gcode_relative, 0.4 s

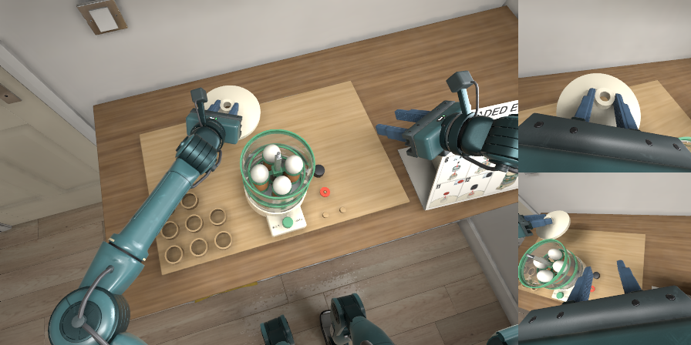R 517 -198 1157, 67 26 -70, 37 -93 0, 44. L 707 107 1071, 76 -40 -52, -47 -89 0, 34. Base. Camera 293 134 1682, 35 -8 -93, -28 -96 -2

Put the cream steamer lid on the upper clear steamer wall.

T2 G91 G1 X-43.8 Y-17.4 Z80.6 A0.1 B0.0 C2.7 S1.1
